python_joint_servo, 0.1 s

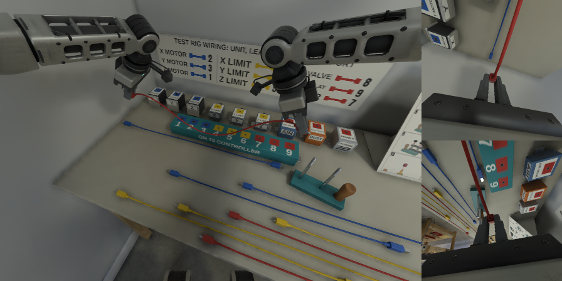R joints 107 30 -115 91 97 -105 -13, 440 -240 176, -19 -49 -85, 93 -36 0, 13. L joints 99 25 -108 69 72 -92 -61, 593 258 177, 21 49 -85, -96 27 -7, 13. Torso joints 390. Base. Head 0 48. Camera 119 0 481, 67 0 -74, 0 -100 0
right.servo_j([1.859, 0.527, -2.010, 1.596, 1.700, -1.825, -0.228])
right.gripper.move(0.013)
left.servo_j([1.724, 0.436, -1.879, 1.209, 1.260, -1.598, -1.057])
left.gripper.move(0.013)
torso.move(0.390)
base.move(0.000, 0.000, 0.000)
head.move(-0.001, 0.839)

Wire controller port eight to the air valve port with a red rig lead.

right.servo_j([1.937, 0.650, -1.959, 1.535, 1.717, -1.795, -0.406])
right.gripper.move(0.000)
left.servo_j([1.765, 0.384, -1.763, 1.134, 1.387, -1.659, -1.056])
left.gripper.move(0.000)
